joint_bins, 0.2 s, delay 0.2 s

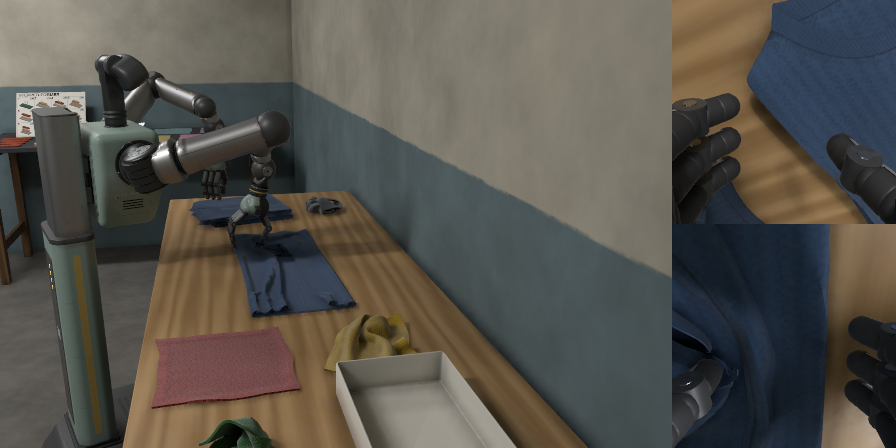R joints 111 30 -114 116 -68 26 10, 401 -110 43, -26 6 -96, -93 25 27, 80, tips 0 -50 145, 23 48 146, 0 48 146, -23 48 146. L joints 130 42 -118 127 -73 23 32, 427 196 128, 0 0 -100, 76 65 0, 55, tips 0 37 145, 23 -36 147, 0 -36 147, -23 -36 146. Torso joints 614. Base. Camera -361 -1896 674, 50 82 -29, 85 -52 0

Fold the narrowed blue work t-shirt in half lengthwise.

128 128 132 136 129 127 137 162 128 128 128 128 128 128 128 128 128 128 128 128 130 122 126 126 133 130 140 111 128 128 128 128 128 128 128 128 128 128 128 128 128 128 128 128
